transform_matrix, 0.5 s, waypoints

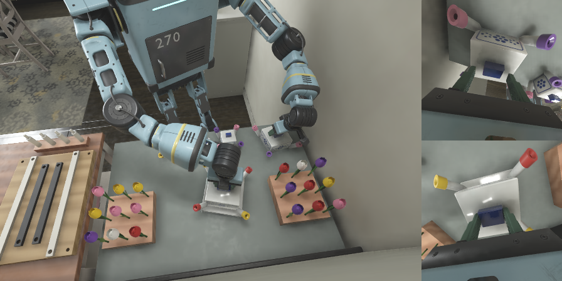R 568 -112 140, -1 0 -100, 65 76 -1, 49. L 473 240 92, -36 9 -93, -22 -97 -1, 69. Base. Camera 772 -265 853, -47 25 -85, 52 86 -3
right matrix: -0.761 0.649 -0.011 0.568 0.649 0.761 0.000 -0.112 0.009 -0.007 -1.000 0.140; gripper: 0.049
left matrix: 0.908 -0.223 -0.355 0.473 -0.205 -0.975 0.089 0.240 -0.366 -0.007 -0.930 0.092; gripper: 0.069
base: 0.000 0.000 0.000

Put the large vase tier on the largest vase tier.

right matrix: -0.761 0.649 -0.010 0.568 0.649 0.761 -0.001 -0.112 0.007 -0.007 -1.000 0.121; gripper: 0.039
left matrix: 0.909 -0.220 -0.354 0.472 -0.201 -0.975 0.090 0.239 -0.365 -0.011 -0.931 0.082; gripper: 0.001
